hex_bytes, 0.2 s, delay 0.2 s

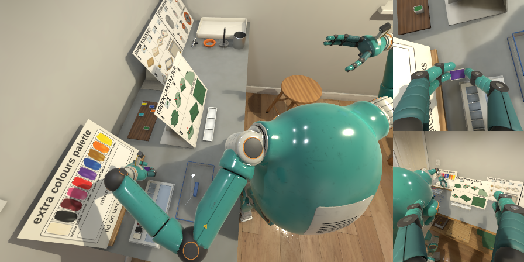R 501 458 610, -98 11 -16, -17 -12 98, 126, tips 0 -75 146, 12 74 147, -12 74 147. L -267 756 298, 9 86 50, 92 12 -38, 20, tips 0 19 145, 12 -14 145, -12 -22 147. Base. Camera 847, -6 84 54, 100 7 0

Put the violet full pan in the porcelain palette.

80080080080080080000080080080080080080080080080061D8DD756800800800F51800800800800800800800800800800800800
